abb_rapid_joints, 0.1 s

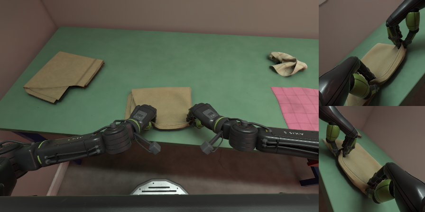R joints 49 63 -93 131 -8 -41 80, 380 -126 855, 26 22 -94, 82 46 33, 1, tips 17 34 124, 21 50 125, 4 49 126, -13 47 122, -28 49 109. L joints 33 38 -76 128 -5 -65 64, 379 22 851, 26 -17 -95, -86 41 -31, 5, tips 17 -28 125, 19 -49 125, 5 -48 126, -13 -47 122, -28 -49 109. Torso joints 443. Base. Head -1 57. Camera 91 -1 1399, 55 0 -84, -1 -100 0
T_ROB_R: MoveAbsJ [48.9,63.3,-92.5,131.3,-8.1,-41.5,79.7], vmax, fine, tool0;
T_ROB_R: g_MoveTo 0.6;
T_ROB_R: Set_thumb [17.1,34.1,124.1];
T_ROB_R: Set_index [20.7,50.0,125.5];
T_ROB_R: Set_middle [3.7,49.4,125.6];
T_ROB_R: Set_ring [-12.9,47.0,121.8];
T_ROB_R: Set_little [-27.8,48.9,109.3];
T_ROB_L: MoveAbsJ [33.1,38.0,-76.0,128.1,-4.9,-65.3,64.3], vmax, fine, tool0;
T_ROB_L: g_MoveTo 5.1;
T_ROB_L: Set_thumb [16.6,-28.2,124.5];
T_ROB_L: Set_index [18.8,-48.6,124.9];
T_ROB_L: Set_middle [4.6,-48.1,126.0];
T_ROB_L: Set_ring [-12.9,-46.9,122.1];
T_ROB_L: Set_little [-28.0,-49.2,109.2];
Set_torso [442.9];
Set_base [0.0,0.0,0.0];
Set_head [-0.5,56.7];

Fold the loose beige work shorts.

T_ROB_R: MoveAbsJ [48.6,64.0,-92.5,131.3,-8.5,-40.9,79.8], vmax, fine, tool0;
T_ROB_R: g_MoveTo 0.5;
T_ROB_R: Set_thumb [16.6,51.3,117.9];
T_ROB_R: Set_index [19.6,37.4,120.0];
T_ROB_R: Set_middle [4.0,45.0,123.3];
T_ROB_R: Set_little [-27.8,49.4,109.3];
T_ROB_L: MoveAbsJ [33.2,37.4,-76.5,127.7,-5.3,-65.6,64.6], vmax, fine, tool0;
T_ROB_L: g_MoveTo 0.0;
T_ROB_L: Set_thumb [17.2,-46.4,119.3];
T_ROB_L: Set_index [19.3,-37.2,120.3];
T_ROB_L: Set_middle [4.9,-42.1,122.8];
T_ROB_L: Set_ring [-12.9,-47.6,122.0];
T_ROB_L: Set_little [-27.9,-49.7,109.2];
Set_base [-0.1,0.0,0.0];
Set_head [-0.5,56.6];
